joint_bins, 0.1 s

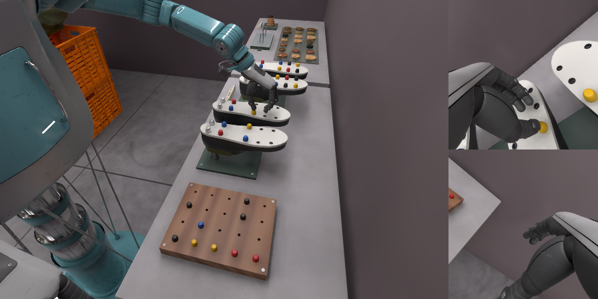R joints 29 34 -29 137 24 -107 46, 405 -198 240, 0 0 -100, 100 0 0, 96, tips 15 -12 123, 21 106 124, 4 106 125. L joints 31 68 -40 91 50 -47 35, 495 464 133, 0 -1 -100, -99 -17 0, 23, tips 16 -28 124, 24 -65 125, 6 -66 126. Torso joints 402. Base. Camera 627 -218 586, -26 68 -68, 94 34 -1

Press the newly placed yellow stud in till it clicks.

128 128 128 128 128 128 128 255 128 128 128 128 128 128 128 128 128 130 131 129 133 130 123 129 58 128 128 128 128 128 128 128 128 128 128 128 128 128
